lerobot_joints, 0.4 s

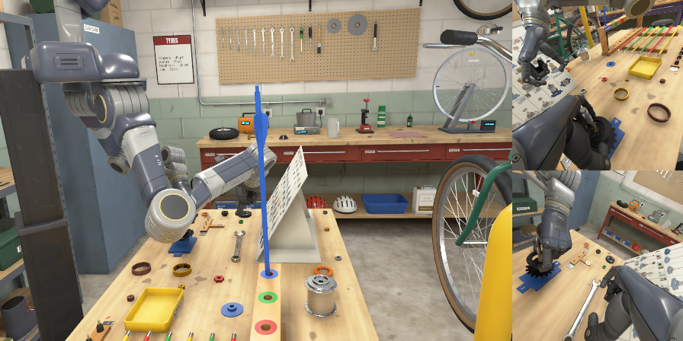R joints 81 44 -84 99 81 -84 -41, 379 -218 988, -22 13 -97, 52 86 0, 32, tips 16 14 107, 16 79 108, 6 43 74, -10 40 66, -21 39 60. L joints 38 35 -103 105 54 -60 4, 248 -82 942, -36 -10 -93, -35 94 3, 33, tips 16 -14 110, 16 -79 109, 6 -45 63, -10 -43 56, -22 -41 51. Torso joints 710. Base. Camera -156 -1100 1393, 55 79 -26, 82 -58 -3
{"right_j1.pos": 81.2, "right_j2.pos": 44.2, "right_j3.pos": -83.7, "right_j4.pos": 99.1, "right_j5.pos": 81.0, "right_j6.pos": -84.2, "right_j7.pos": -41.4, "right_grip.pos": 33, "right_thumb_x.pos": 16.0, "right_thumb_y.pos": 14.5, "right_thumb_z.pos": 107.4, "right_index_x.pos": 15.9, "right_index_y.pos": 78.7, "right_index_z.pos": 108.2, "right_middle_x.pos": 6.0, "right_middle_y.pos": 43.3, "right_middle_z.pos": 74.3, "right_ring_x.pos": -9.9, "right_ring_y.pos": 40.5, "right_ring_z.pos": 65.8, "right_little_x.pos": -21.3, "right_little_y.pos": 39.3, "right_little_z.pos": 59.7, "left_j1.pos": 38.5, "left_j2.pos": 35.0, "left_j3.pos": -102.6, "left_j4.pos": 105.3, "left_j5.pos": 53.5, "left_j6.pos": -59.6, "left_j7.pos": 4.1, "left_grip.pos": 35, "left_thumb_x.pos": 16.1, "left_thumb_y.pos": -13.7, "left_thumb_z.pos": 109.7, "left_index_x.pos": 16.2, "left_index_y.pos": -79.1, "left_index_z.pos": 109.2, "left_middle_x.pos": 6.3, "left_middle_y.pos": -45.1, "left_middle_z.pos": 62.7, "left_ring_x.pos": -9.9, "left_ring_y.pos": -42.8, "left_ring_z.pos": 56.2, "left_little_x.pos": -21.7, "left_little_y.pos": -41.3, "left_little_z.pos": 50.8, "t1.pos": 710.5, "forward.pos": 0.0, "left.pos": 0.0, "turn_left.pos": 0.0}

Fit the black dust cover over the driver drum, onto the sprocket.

{"right_j1.pos": 81.2, "right_j2.pos": 44.2, "right_j3.pos": -83.7, "right_j4.pos": 99.1, "right_j5.pos": 81.0, "right_j6.pos": -84.2, "right_j7.pos": -41.4, "right_grip.pos": 33, "right_thumb_x.pos": 16.0, "right_thumb_y.pos": 13.9, "right_thumb_z.pos": 108.1, "right_index_x.pos": 15.9, "right_index_y.pos": 78.7, "right_index_z.pos": 108.2, "right_middle_x.pos": 6.0, "right_middle_y.pos": 42.9, "right_middle_z.pos": 75.0, "right_ring_x.pos": -9.9, "right_ring_y.pos": 40.6, "right_ring_z.pos": 65.0, "right_little_x.pos": -20.8, "right_little_y.pos": 39.4, "right_little_z.pos": 59.1, "left_j1.pos": 38.9, "left_j2.pos": 34.4, "left_j3.pos": -103.6, "left_j4.pos": 103.9, "left_j5.pos": 53.2, "left_j6.pos": -58.3, "left_j7.pos": 3.0, "left_grip.pos": 19, "left_thumb_x.pos": 16.3, "left_thumb_y.pos": -22.8, "left_thumb_z.pos": 107.8, "left_index_x.pos": 16.6, "left_index_y.pos": -69.6, "left_index_z.pos": 107.4, "left_middle_x.pos": 6.3, "left_middle_y.pos": -44.3, "left_middle_z.pos": 63.2, "left_ring_x.pos": -10.0, "left_ring_y.pos": -43.1, "left_ring_z.pos": 56.1, "left_little_x.pos": -21.3, "left_little_y.pos": -41.3, "left_little_z.pos": 50.7, "t1.pos": 710.4, "forward.pos": 0.1, "left.pos": 0.0, "turn_left.pos": 0.0}
